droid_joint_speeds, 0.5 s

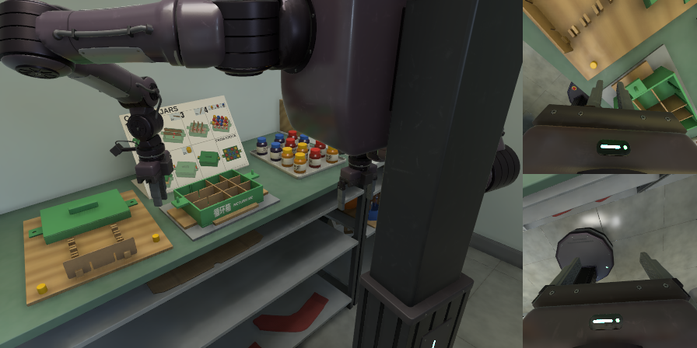R joints -32 -3 5 117 -2 -85 -4, 285 -244 804, 0 0 -100, 0 -100 0, 110. L joints 94 61 -120 102 -63 -4 4, 434 326 916, 0 0 -100, 82 -58 0, 25. Torso joints 830. Base. Camera -378 443 1349, 80 -42 -43, -48 -88 -4

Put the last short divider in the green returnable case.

[0.00, 0.00, 0.00, 0.00, 0.00, 0.00, 0.00, 0.00, -0.06, 0.44, 0.03, -0.07, 0.02, -0.02, 0.20, 0.77, 0.000, 0.000, 0.000, 0.000]
